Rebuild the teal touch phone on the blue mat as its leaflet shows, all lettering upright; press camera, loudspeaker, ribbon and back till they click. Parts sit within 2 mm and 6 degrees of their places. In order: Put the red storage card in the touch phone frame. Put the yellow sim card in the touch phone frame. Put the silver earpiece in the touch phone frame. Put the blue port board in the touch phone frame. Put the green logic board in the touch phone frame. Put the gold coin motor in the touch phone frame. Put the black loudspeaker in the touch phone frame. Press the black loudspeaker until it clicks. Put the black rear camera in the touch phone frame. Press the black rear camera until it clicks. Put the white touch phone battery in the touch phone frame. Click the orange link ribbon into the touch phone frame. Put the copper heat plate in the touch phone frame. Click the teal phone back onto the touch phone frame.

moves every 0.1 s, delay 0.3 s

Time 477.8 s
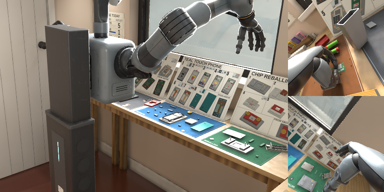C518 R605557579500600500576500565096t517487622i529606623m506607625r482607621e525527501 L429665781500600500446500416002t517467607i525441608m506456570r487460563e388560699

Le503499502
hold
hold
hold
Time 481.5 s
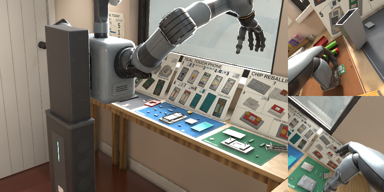C518 R605557579500600500576500565096t517487622i529606623m506607625r482607621e525527501 L430666782500600500443500418002t517468608i525443610m506456570r487460562e393558702

hold
hold
L500499500
L499497500
L500493500
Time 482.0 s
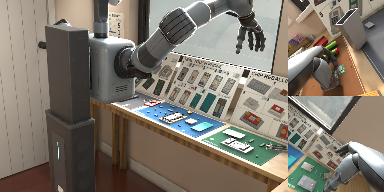C518 R605557579500600500576500565096t517487622i529606623m506607625r482607621e525527501 L430666782500600500443500418002t517468608i525443610m506456566r487459559e393558702

L500490500
L500488500
L500486500
L500486500
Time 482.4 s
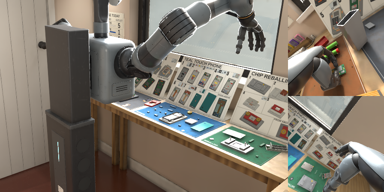C518 R605557579500600500576500565096t517487622i529606623m506607625r482607621e525527501 L430665782500600500443500418002t517468608i525443610m506456566r487459559e393556702

L499489500
L499494500
hold
hold
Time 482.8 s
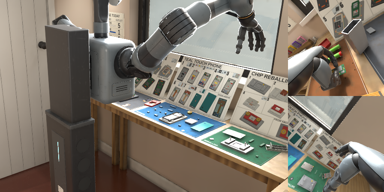C518 R605557579500600500576500565096t517487622i529606623m506607625r482607621e525527501 L430659782500600500443500418002t517468608i525443610m506456566r487459559e393552701

hold
hold
L502500499
L505500499
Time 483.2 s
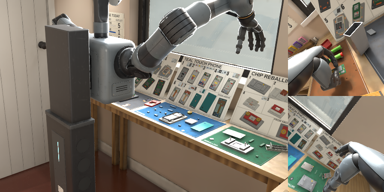C518 R605557579500600500576500565096t517487622i529606623m506607625r482607621e525527501 L430658782500600500443500418002t517468608i525443610m506456566r487459559e393550701

L510500499
L516501497
L520502496
L525501494
L539500490
